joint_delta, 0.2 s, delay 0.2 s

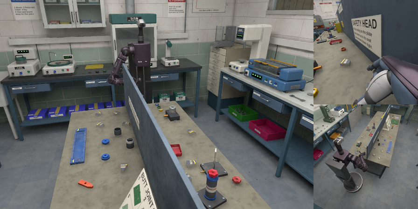R joints 3 31 -34 121 -12 -62 109, 471 -105 99, 50 54 -68, 73 -68 0, 60, tips 13 -11 103, 13 88 104, 5 37 63, -8 33 56, -18 32 50. Torso joints 784. Base. Camera 2252 -384 812, -89 22 -40, 24 97 -1

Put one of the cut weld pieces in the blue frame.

R525501501472526500485492t500510501i500495501m500500500r500500500l500500500 B500500500
